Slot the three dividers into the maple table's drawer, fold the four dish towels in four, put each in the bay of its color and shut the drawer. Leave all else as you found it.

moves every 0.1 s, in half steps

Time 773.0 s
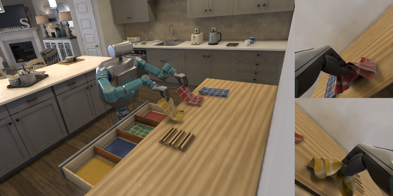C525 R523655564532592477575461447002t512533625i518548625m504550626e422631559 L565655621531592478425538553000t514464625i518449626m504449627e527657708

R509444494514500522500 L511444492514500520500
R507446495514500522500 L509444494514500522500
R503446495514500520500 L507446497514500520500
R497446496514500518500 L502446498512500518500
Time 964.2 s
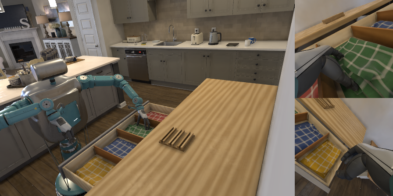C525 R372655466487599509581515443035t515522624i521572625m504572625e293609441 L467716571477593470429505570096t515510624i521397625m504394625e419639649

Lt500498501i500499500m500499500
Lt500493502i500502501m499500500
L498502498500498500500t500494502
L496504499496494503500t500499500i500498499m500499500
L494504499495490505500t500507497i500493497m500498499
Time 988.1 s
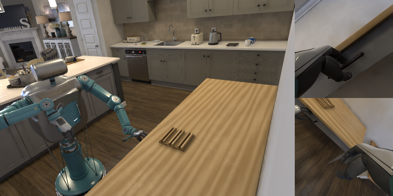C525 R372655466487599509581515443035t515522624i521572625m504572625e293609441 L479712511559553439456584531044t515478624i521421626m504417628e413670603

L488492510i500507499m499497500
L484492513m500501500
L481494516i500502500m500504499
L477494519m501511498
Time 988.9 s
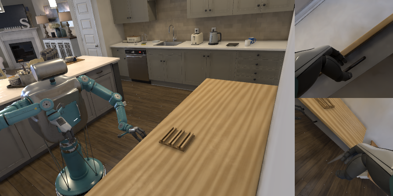C525 R372655466487599509581515443035t515522624i521572625m504572625e293609441 L470708520559553440456584531035t515478624i521429625m504428625e413670618

L460482544
L459480551e500482563
L458478557e500478565
L456476557e496478566
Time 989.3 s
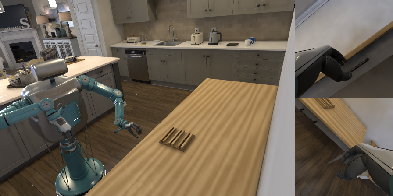C525 R372655466487599509581515443035t515522624i521572625m504572625e293609441 L461704531559553440456584531034t515478624i521429625m504428625e413667632

L454476560e492478565
L454474560e489474561
L456476557e488472557
L459478555e489472551
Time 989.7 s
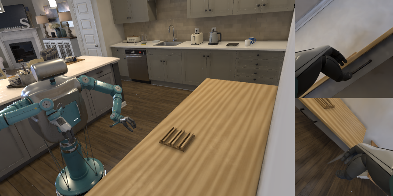C525 R372655466488599509581515443035t515522624i521572625m504572625e293609441 L451699543559553440456584531034t515478624i521429625m504429625e411662645

L467484543
L479490528
L488494514
hold
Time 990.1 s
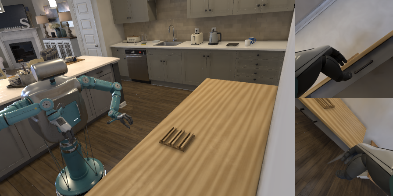C525 R372655466487599509581515443035t515522624i521572625m504572625e293609441 L446696550559553439456584531034t515478624i521429625m504429625e410658652

hold
hold
hold
hold
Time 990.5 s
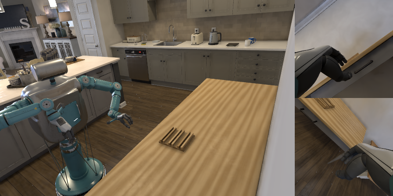C525 R372655466487599509581515443035t515522624i521572625m504572625e293609441 L446696550559553439456584531034t515478624i521429625m504429625e410658652

hold
hold
hold
hold
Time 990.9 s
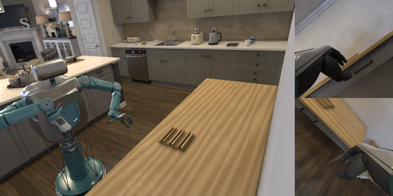C525 R372655466487599509581515443035t515522624i521572625m504572625e293609441 L446696550559553439456584531034t515478624i521429625m504429625e410658652

done
